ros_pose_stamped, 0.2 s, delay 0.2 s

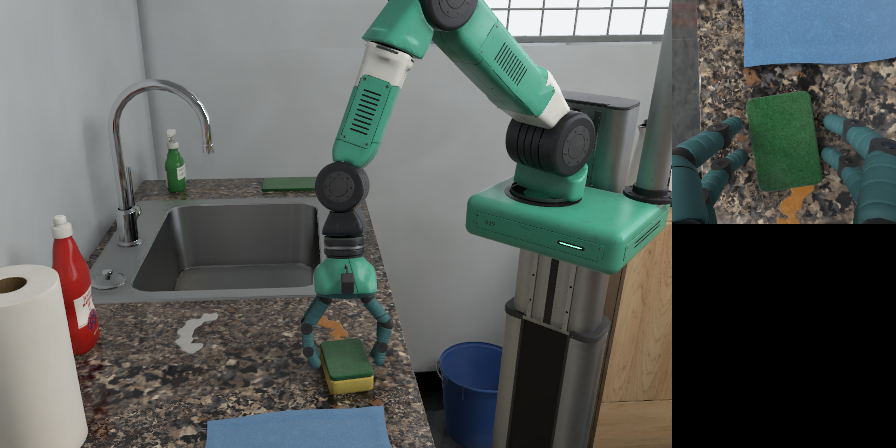R 546 -65 946, 21 21 -96, 71 -70 0, 77, tips 18 -47 147, 18 46 147, -18 46 147, -18 -46 147. Camera 1153 463 1489, -69 -62 -38, -67 74 0
pose: {position: {x: 0.5455, y: -0.0648, z: 0.9455}, orientation: {x: -0.911, y: -0.384, z: -0.138, w: 0.056}}
gripper: {position: 0.0774}
thumb: {thumb_x: 0.0184, thumb_y: -0.0470, thumb_z: 0.1465}
index: {index_x: 0.0184, index_y: 0.0464, index_z: 0.1468}
middle: {middle_x: -0.0184, middle_y: 0.0464, middle_z: 0.1468}
ring: {ring_x: -0.0184, ring_y: -0.0464, ring_z: 0.1468}

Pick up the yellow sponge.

pose: {position: {x: 0.5452, y: -0.0650, z: 0.9392}, orientation: {x: -0.912, y: -0.382, z: -0.136, w: 0.056}}
gripper: {position: 0.0464}
thumb: {thumb_x: 0.0184, thumb_y: -0.0298, thumb_z: 0.1466}
index: {index_x: 0.0184, index_y: 0.0286, index_z: 0.1469}
middle: {middle_x: -0.0184, middle_y: 0.0291, middle_z: 0.1469}
ring: {ring_x: -0.0184, ring_y: -0.0285, ring_z: 0.1469}
